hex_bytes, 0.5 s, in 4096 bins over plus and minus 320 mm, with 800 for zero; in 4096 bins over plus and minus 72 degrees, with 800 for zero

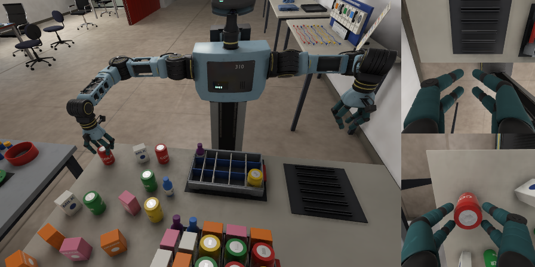R -477 617 635, 0 100 0, 99 0 -17, 49, tips 18 -32 131, 19 32 131, -19 32 131, -19 -32 131. L 484 472 566, 0 100 0, -98 0 18, 14, tips 18 15 131, 19 -15 131, -19 -16 131, -19 15 131. Base. Camera 703, -4 66 75, 100 6 0

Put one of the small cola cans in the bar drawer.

8067FD804800800800A618008208008007E18008007DE800800822800800800800800800800E00800800800800800800800800800800800800800800800
